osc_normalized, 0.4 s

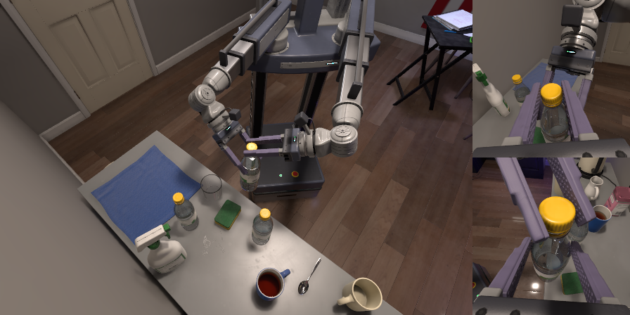R 622 -324 262, 54 54 -64, 70 -71 -1, 59. L 620 -330 338, -26 -91 -33, -96 28 -1, 31. Camera 1027 -389 868, -58 3 -81, 8 100 -2

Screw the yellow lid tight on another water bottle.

[0.000, 0.000, 0.000, 0.000, 0.000, 0.000, -0.23, -0.010, 0.006, -0.002, 0.000, 0.015, -0.466, 0.37]
